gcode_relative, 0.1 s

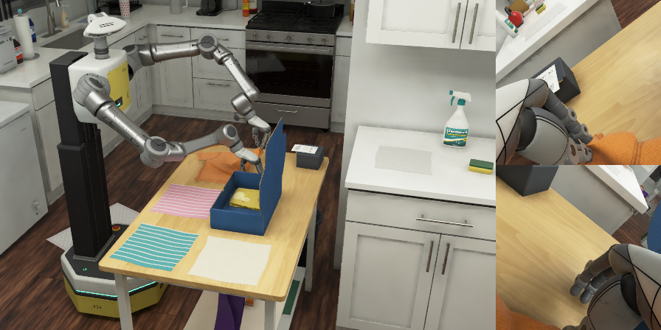R 762 -85 31, 0 -1 -100, 100 -4 0, 38, tips 14 24 134, 25 78 135, 6 77 136, -11 78 132. L 767 128 87, 0 0 -100, -100 6 0, 0, tips 17 -40 136, 26 -54 136, 8 -54 137, -11 -51 131. Base. Camera 1223 -2333 1245, -19 87 -45, 98 21 0

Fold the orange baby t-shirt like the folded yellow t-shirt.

T2 G91 G1 X4.7 Y1.0 Z-3.4 A0.2 B0.0 C0.4 S0.0
